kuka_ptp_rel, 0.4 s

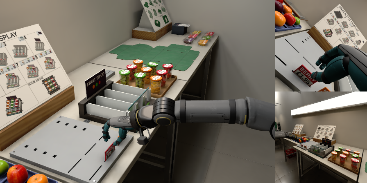R joints -22 15 -8 82 -22 29 28, 619 125 879, 34 0 -94, 94 2 34, 17, tips 13 24 105, 18 54 106, 4 54 105. Torso joints 259. Base. Camera 263 727 1401, 36 -82 -45, -91 -41 2

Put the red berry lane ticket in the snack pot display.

PTP_REL {A1 0.07, A2 0.67, A3 -0.24, A4 0.64, A5 -0.28, A6 -1.31, A7 0.43}
GRIP(17.3)
